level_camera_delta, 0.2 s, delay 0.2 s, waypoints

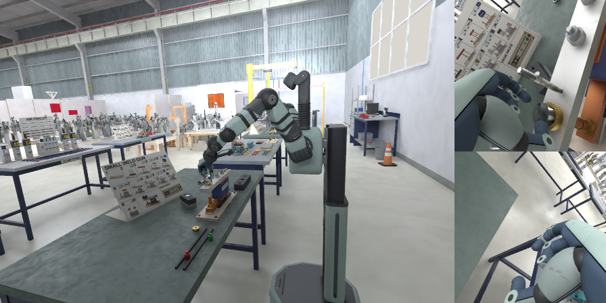R 100 204 1812, 0 100 0, -87 0 49, 26, tips 13 13 91, 13 66 91, 5 37 62, -8 34 55. L -113 334 1072, 1 100 -2, 66 -2 -75, 19, tips 14 -17 91, 14 -60 92, 6 -38 53, -8 -35 47. Base. Camera 518, -1 19 98, 100 6 0

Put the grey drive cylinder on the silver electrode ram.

R501500501500500500501t500500500i499500501m500500500r500500500 L486443501500489500501t500501499i500496499m500500507r500501508 B500501500
